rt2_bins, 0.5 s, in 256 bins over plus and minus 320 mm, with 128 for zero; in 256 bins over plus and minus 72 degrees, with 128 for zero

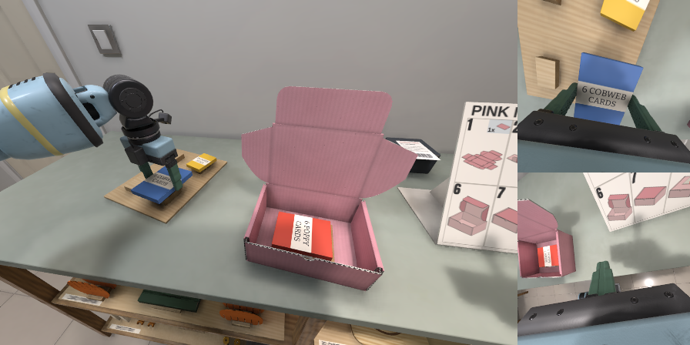R 395 -358 180, 44 20 -87, -2 -97 -23, 0. L 575 304 69, 1 -1 -100, -28 -96 0, 88. Base. Camera 233 11 376, 79 10 -60, 12 -99 0

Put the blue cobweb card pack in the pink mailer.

0 128 128 128 128 128 128 255 120 113 146 129 128 85 65 128 128 128
